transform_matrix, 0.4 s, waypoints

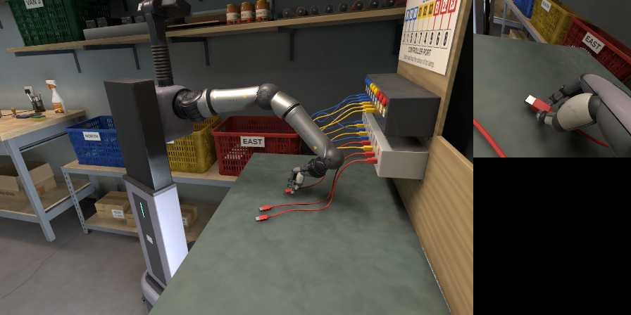R 167 -521 25, -32 26 -91, 48 87 8, 2, tips 14 29 104, 13 51 105, 5 37 60, -8 34 53. Base. Camera -558 -993 521, 65 66 -39, 69 -72 -7
matrix: -0.815 0.481 -0.323 0.167 0.414 0.873 0.257 -0.521 0.406 0.076 -0.911 0.025; gripper: 0.002; thumb: 0.014 0.029 0.104; index: 0.013 0.051 0.105; middle: 0.005 0.037 0.060; ring: -0.008 0.034 0.053
base: 0.000 0.000 0.000

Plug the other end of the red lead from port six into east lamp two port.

matrix: -0.816 0.480 -0.322 0.167 0.413 0.874 0.258 -0.519 0.405 0.078 -0.911 0.055; gripper: 0.000; thumb: 0.014 0.040 0.100; index: 0.015 0.040 0.101; middle: 0.005 0.037 0.056; ring: -0.008 0.034 0.051
